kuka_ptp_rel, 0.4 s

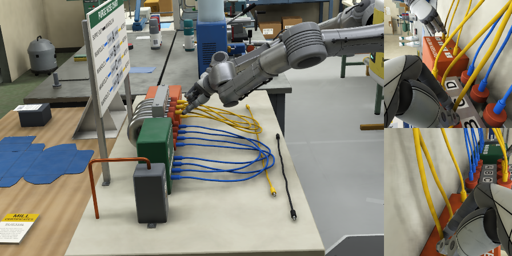R joints 47 54 -60 57 -44 33 43, 792 -334 51, 74 -3 -67, 1 100 -4, 0, tips 17 40 135, 18 58 136, 7 47 74, -11 45 66. L joints 88 41 -111 80 -2 -5 45, 794 24 151, 74 1 -67, 2 100 4, 0, tips 17 -39 135, 18 -57 136, 7 -48 69, -11 -45 61. Torso joints 766. Base. Camera 703 1627 724, 4 -93 -37, -100 -2 -5

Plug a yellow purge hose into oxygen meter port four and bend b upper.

R: PTP_REL {A1 0.02, A2 -0.08, A3 0.01, A4 -0.17, A5 0.03, A6 0.06, A7 -0.11}
R: SET_thumb({thumb_x -0.4, thumb_y -3.9, thumb_z 2.3})
R: SET_index({index_x -0.9, index_y 4.2, index_z 2.6})
R: SET_ring({ring_x 0.0, ring_y 0.0, ring_z -1.4})
L: PTP_REL {A1 -0.03, A2 0.10, A3 0.05, A4 0.10, A5 -0.04, A6 -0.01, A7 -0.02}
L: GRIP(0.3)
